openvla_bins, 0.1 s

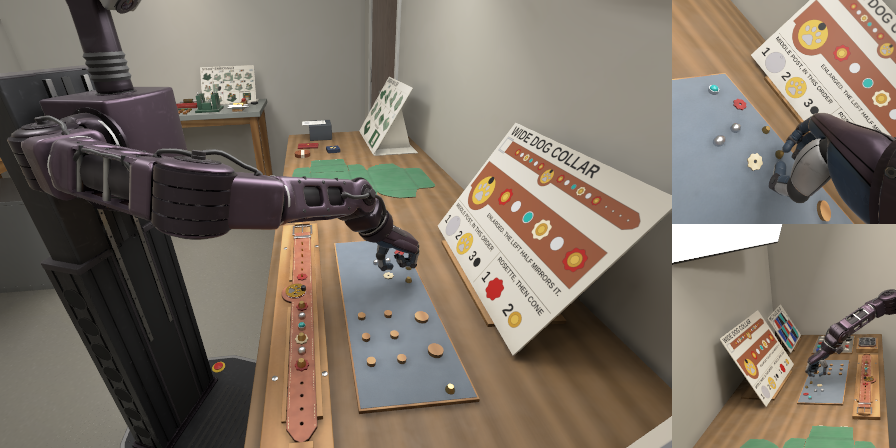R 123 92 705, 3 88 48, 96 -16 23, 6, tips 14 26 90, 15 53 92, 5 36 62, -8 34 56, -18 33 50. Camera 1339, -4 -88 -48

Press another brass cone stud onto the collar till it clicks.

133 131 130 128 128 128 19 128 128 128 128 128 128 128 128 128 128 128 128 128 128 128
